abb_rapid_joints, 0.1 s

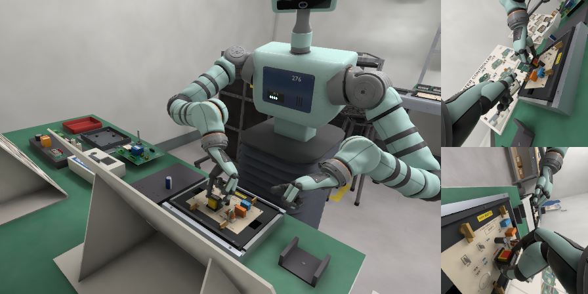R joints 71 22 -48 90 72 -74 -11, 563 83 62, 48 0 -88, -1 100 -1, 16, tips 13 19 104, 12 59 105, 6 36 56. L joints 14 48 -3 133 55 -68 29, 490 245 65, 42 -5 -91, -80 45 -39, 0, tips 54 -81 67, 19 -43 63, 4 -43 66. Torso joints 177. Camera 972 413 448, -70 -56 -43, -65 76 7
T_ROB_R: MoveAbsJ [70.6,21.9,-48.2,89.8,71.6,-73.6,-10.7], vmax, fine, tool0;
T_ROB_R: g_MoveTo 16.5;
T_ROB_R: Set_thumb [12.5,18.7,104.4];
T_ROB_R: Set_index [12.4,59.2,105.2];
T_ROB_R: Set_middle [5.5,36.4,56.2];
T_ROB_L: MoveAbsJ [13.5,48.3,-3.0,132.7,54.7,-67.8,28.8], vmax, fine, tool0;
T_ROB_L: g_MoveTo 0.0;
T_ROB_L: Set_thumb [53.9,-80.8,67.3];
T_ROB_L: Set_index [18.8,-42.6,62.7];
T_ROB_L: Set_middle [4.2,-43.4,65.8];
Set_torso [176.6];

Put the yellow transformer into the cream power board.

T_ROB_R: MoveAbsJ [70.3,21.8,-48.3,89.9,71.3,-73.4,-10.8], vmax, fine, tool0;
T_ROB_R: g_MoveTo 1.7;
T_ROB_R: Set_thumb [12.6,25.1,103.4];
T_ROB_R: Set_index [13.7,53.8,104.0];
T_ROB_R: Set_middle [5.4,36.4,56.8];
T_ROB_L: Set_thumb [54.0,-80.8,67.2];
T_ROB_L: Set_index [18.8,-42.6,62.6];
T_ROB_L: Set_middle [4.2,-43.5,65.8];
